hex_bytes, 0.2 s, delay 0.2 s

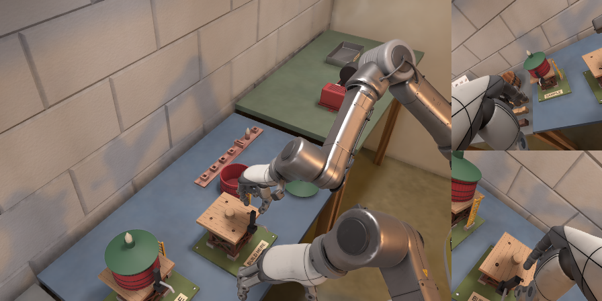R 67 748 669, 2 100 0, -79 2 61, 16, tips 15 28 134, 17 73 135, 7 46 75, -11 45 68. L 93 639 369, 0 100 0, 97 0 -24, 104, tips 9 10 133, 25 -112 135, 6 -113 135, -11 -113 131. Base. Camera 969, 0 64 77, 100 1 0

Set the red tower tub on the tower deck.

802804803800800800D9D8008008008008008007F480B8108008008007FF7FB803800800800000800800800800800800800800800800800800800800800
